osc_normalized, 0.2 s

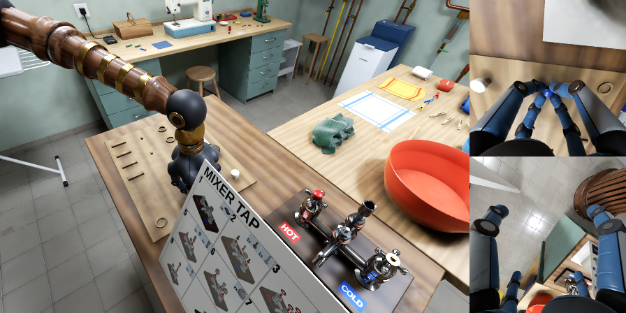R 557 -415 323, 0 0 -100, 0 100 0, 195, tips 0 -110 179, 109 0 179, 0 109 179, -109 0 179. L 518 425 27, 0 -1 -100, -44 -90 0, 18, tips 0 18 180, 18 0 180, 0 -19 180, -20 0 180. Base. Camera 439 43 569, 32 62 -71, 91 -41 4

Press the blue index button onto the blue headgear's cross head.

[0.000, 0.000, 0.000, 0.000, 0.000, 0.000, -1.00, 0.000, 0.000, 0.000, 0.000, 0.000, 0.000, 0.000, 0.000, 0.000, 0.000, 0.000, 0.000, 0.002, 0.003, 0.025, 0.000, -0.001, 0.015, 0.98, 0.000, -0.023, -0.017, -0.037, -0.001, -0.026, -0.001, 0.032, -0.026, 0.021, 0.000, -0.026, 0.000, 0.000, 0.000]
